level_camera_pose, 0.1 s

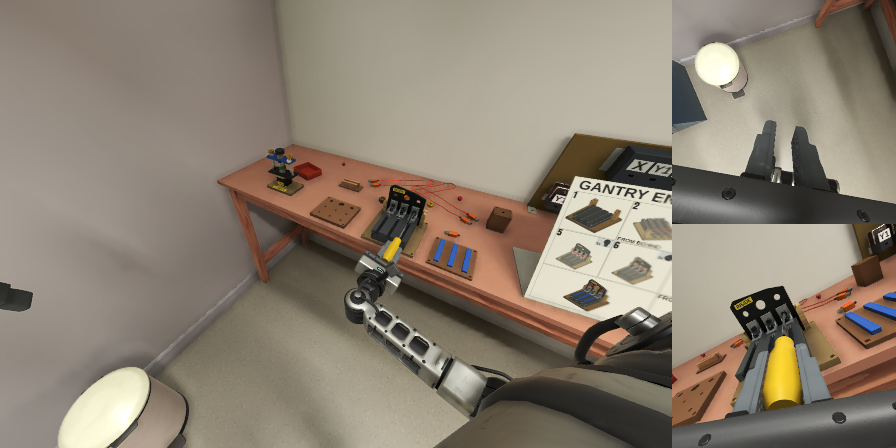R 161 465 444, 53 0 85, 82 25 -52, 25. L -370 226 131, -15 93 35, 91 0 40, 18. Base. Camera 537, 0 64 77, 100 0 0
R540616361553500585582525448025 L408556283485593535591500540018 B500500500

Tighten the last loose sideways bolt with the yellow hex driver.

R541616361554499584562568461015
